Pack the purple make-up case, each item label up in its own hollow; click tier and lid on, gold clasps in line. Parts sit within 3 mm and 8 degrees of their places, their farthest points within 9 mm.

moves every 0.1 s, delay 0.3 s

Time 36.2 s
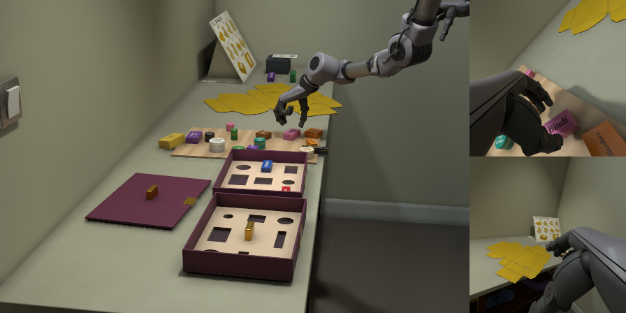C519 R661587809443582507457464583096t515488623i526605624m505606625r484606622l460602603e741586722 L544655768500600500586500449046t515484624i523422625m505423625r489460566l473462560e615582696

L499512501t500498500i500501500m500501500
L500510500t500494500i500505500m500504500
L501507499t500491500i499508500m500508500
Lt500490500i499510500m500510501
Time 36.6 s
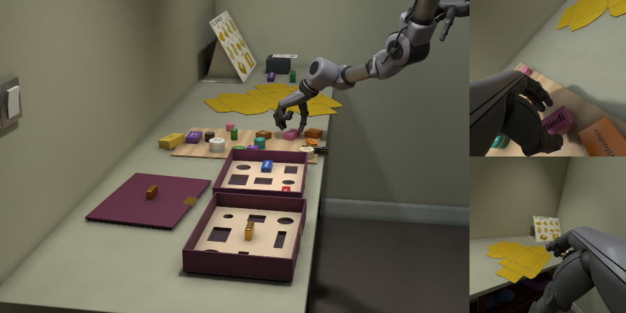C519 R661587809443582507457464583096t515488623i526605624m505606625r484606622l460602603e741586722 L544660768500600500586500449046t515484624i523422625m505423625r489460566l473462560e614582697

Lt501497499i500501500m500501500
Lt501493498i500502499m500501499r500499498l500500498
Lt501488497i500503499m500503498r500500497
Li500506499m500505498l500500497
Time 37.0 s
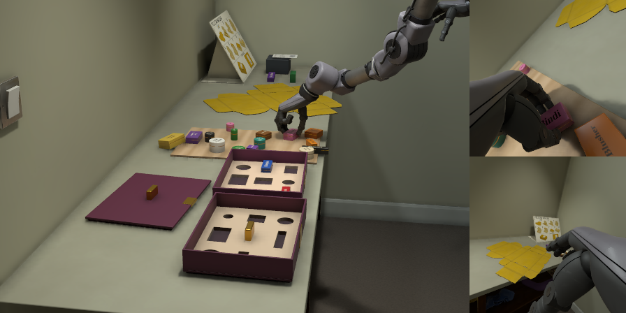C519 R661587809443582507457464583096t515488623i526605624m505606625r484606622l460602603e741586722 L544662767500600500586500449031t514476625i523430625m505430626r489460566l473462560e612581698

Lm500506498r500500497
L500499500i499507499r500500497l500500498
L500493500m500506499l500500498
L500485500t501490498r500500497l500500498
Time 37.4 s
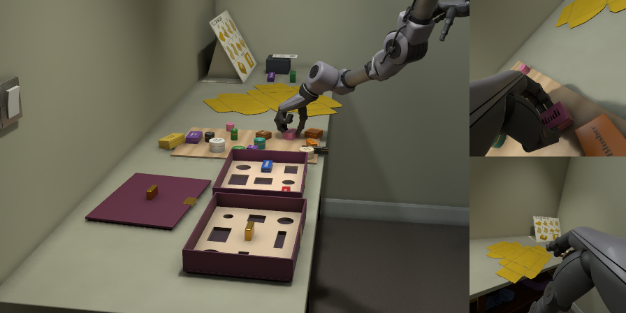C519 R661587809443582507457464583096t515488623i526605624m505606625r484606622l460602603e741586722 L544662767500600500586500449030t515474624i523429625m505429625r489460563l473462557e612581698

L500475500l500500498
L500469495
L498472479500497499500r500499498l500499498
L496480461499495499500
